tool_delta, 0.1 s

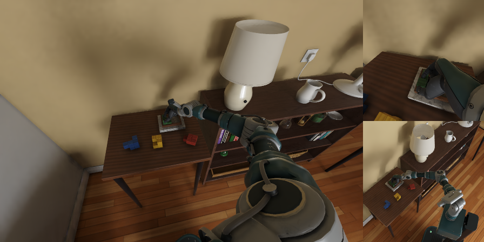R -98 622 602, -60 79 -12, -18 1 98, 17, tips 15 24 124, 15 67 126, 7 45 62, -10 43 56, -22 41 51. Base. Head -34 47. Camera 700, 0 73 68, 100 0 0

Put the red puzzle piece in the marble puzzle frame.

R506494486507496491515t500488500i500513500m500498507r500500504l500498505 B500500500
